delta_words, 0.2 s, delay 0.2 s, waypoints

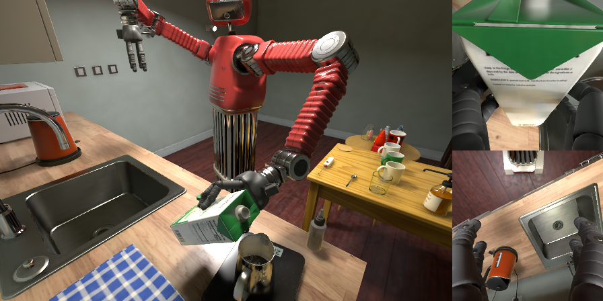R -365 73 944, 0 100 0, 42 0 -91, 126, tips 18 -74 147, 18 74 147, -18 74 147, -18 -74 147. L -34 339 355, -82 28 -50, -49 -79 36, 52, tips 18 34 146, 18 -34 146, -18 -34 146, -18 34 146. Camera 483, -1 44 90, 100 1 0

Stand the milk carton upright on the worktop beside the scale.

R right 0 L left 16 up 4 tipnear 11 cw 6 tipright 13 close 15t500476493i500536488m500535488r500465488
